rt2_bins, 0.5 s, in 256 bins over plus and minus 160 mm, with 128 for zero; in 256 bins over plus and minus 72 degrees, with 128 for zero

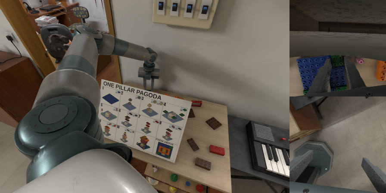R 431 -293 1105, 0 0 -100, 0 -100 0, 128. L 555 612 827, 0 0 -100, 68 -73 0, 34. Base. Head 52 45. Camera 104 65 1472, 43 56 -71, 79 -61 0

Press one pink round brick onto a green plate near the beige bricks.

0 128 128 128 128 128 128 0 144 97 146 128 128 129 186 128 128 128 128 128
